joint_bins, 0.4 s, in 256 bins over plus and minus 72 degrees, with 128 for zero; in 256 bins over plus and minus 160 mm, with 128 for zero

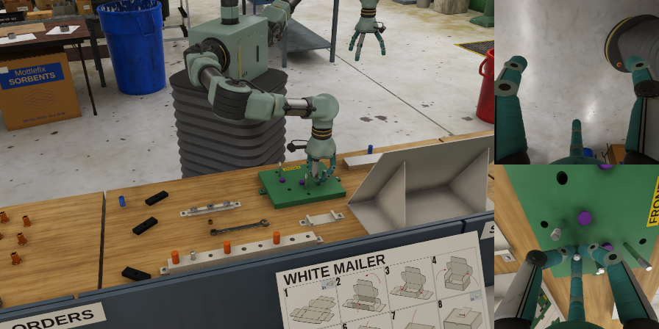R joints 94 44 -107 103 -117 90 116, 492 -238 45, 0 0 -100, -10 99 0, 8, tips 0 -11 146, 10 5 147, -12 7 147. L joints -10 120 5 106 -90 91 -100, 375 477 234, 0 0 -100, 0 -100 0, 142, tips 0 82 147, 71 -41 147, -71 -41 147. Torso joints 370. Base. Camera 916 -1309 788, -46 72 -52, 85 52 -3

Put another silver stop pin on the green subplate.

130 128 128 129 129 130 127 48 128 120 128 136 133 128 121 132 128 128 128 128 128 128 128 128 255 128 128 128 128 128 128 128 128 128 128 128 128 128
